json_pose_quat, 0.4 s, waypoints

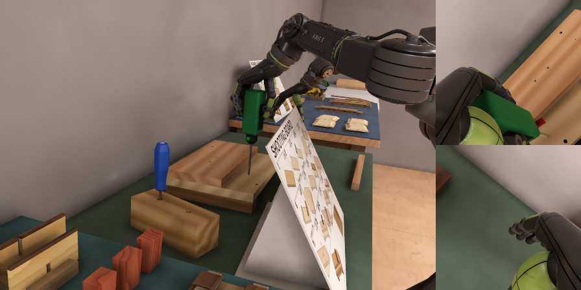R 439 -397 141, 0 -1 -100, 98 -21 0, 96, tips 15 -12 123, 21 106 124, 4 106 125, -12 107 121, -29 104 102. L 517 139 240, -1 -1 -100, -92 39 0, 35, tips 16 -21 124, 21 -71 126, 4 -71 126, -13 -70 122, -28 -67 110. Base. Camera 435 1087 408, 17 -95 -26, -98 -19 7
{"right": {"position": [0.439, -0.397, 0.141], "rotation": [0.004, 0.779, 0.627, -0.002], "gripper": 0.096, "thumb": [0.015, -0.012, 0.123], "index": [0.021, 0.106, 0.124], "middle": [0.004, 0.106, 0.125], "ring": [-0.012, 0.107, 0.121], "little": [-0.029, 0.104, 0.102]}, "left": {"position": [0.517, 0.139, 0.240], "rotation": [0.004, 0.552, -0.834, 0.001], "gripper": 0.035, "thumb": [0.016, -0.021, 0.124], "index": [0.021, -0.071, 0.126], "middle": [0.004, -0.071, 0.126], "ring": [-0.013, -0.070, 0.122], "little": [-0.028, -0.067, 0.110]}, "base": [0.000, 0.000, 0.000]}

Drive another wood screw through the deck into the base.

{"right": {"position": [0.438, -0.397, 0.142], "little": [-0.028, 0.104, 0.103]}, "left": {"position": [0.441, 0.027, 0.238], "rotation": [0.006, 0.542, -0.840, 0.002], "gripper": 0.021, "thumb": [0.018, -0.069, 0.101], "index": [0.020, -0.042, 0.115], "middle": [0.005, -0.055, 0.120], "ring": [-0.012, -0.062, 0.120], "little": [-0.027, -0.066, 0.110]}}
